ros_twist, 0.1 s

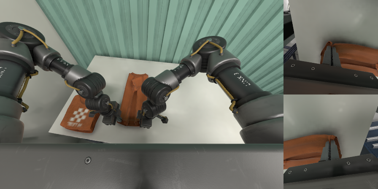R 301 2 45, 2 24 -97, -100 9 0, 3. L 311 129 44, -2 -24 -97, 100 -8 0, 2. Base. Head 0 58. Camera 119 0 621, 53 0 -85, 0 -100 0

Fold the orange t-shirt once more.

right_twist: {linear: {x: 0.005, y: -0.007, z: 0.078}, angular: {x: 0.02, y: 0.08, z: -0.01}}
right_gripper: {position: 0.004}
left_twist: {linear: {x: 0.014, y: 0.014, z: 0.086}, angular: {x: 0.00, y: 0.08, z: 0.00}}
left_gripper: {position: 0.003}
cmd_vel: {linear: {x: 0.000, y: 0.000}, angular: {z: 0.00}}
head: {pan: 0.00, tilt: 0.00}
